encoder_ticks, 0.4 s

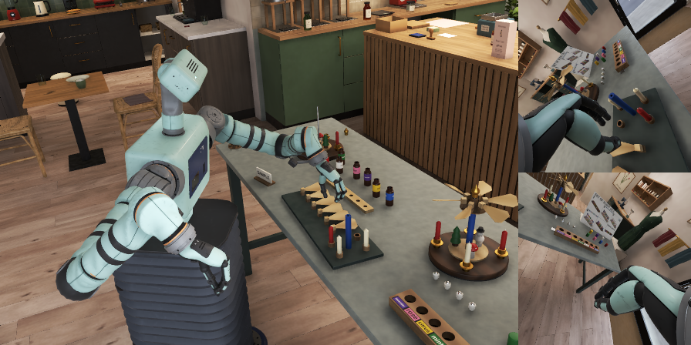R joints -20 75 67 110 125 -115 45, 321 -546 311, 0 0 -100, 100 -8 0, 0, tips 12 36 104, 18 44 105, 3 41 105. L joints 57 36 -34 114 79 -108 69, 505 68 158, 0 -1 -100, -87 49 0, 30, tips 12 -18 104, 18 -61 106, 3 -61 105. Torso joints 229. Base. Camera 602 -1241 928, -21 87 -45, 98 19 -10
1822,2900,2811,3302,3469,737,2562,0,12,36,104,18,44,105,3,41,105,2693,2460,1657,3339,2948,821,2828,30,12,-18,104,18,-61,106,3,-61,105,229,0,0,2048

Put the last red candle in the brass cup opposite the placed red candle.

1821,2900,2812,3304,3469,737,2564,0,13,40,103,18,42,104,3,40,104,2705,2364,1598,3253,2874,900,2715,31,13,-18,104,18,-61,106,4,-61,105,229,0,0,2048
